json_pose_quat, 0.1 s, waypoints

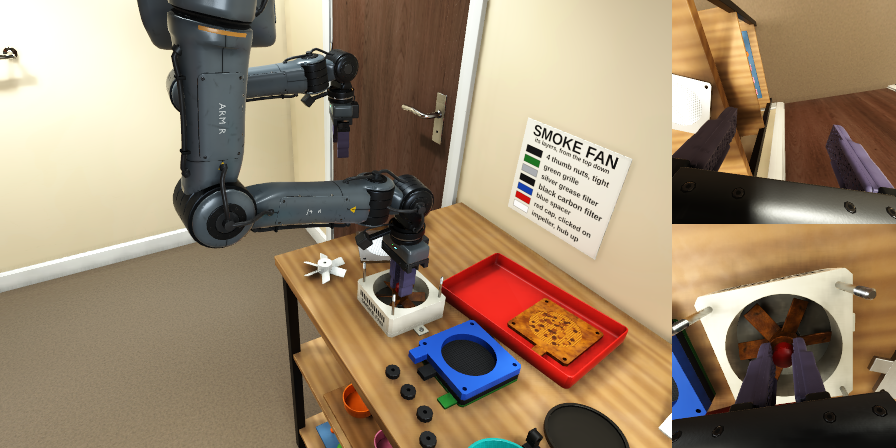R 310 -123 859, 0 0 -100, -34 94 0, 21. L 240 315 991, 0 0 -100, 0 100 0, 94. Base. Camera 89 -836 1482, 10 84 -54, 99 -12 0
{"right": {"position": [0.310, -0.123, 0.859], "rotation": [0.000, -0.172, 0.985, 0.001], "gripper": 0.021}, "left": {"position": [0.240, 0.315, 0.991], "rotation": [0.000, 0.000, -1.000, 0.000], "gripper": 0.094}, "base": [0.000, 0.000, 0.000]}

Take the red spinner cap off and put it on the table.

{"right": {"position": [0.310, -0.123, 0.863], "rotation": [0.002, -0.172, 0.985, 0.000], "gripper": 0.000}, "left": {"position": [0.240, 0.314, 0.991]}}
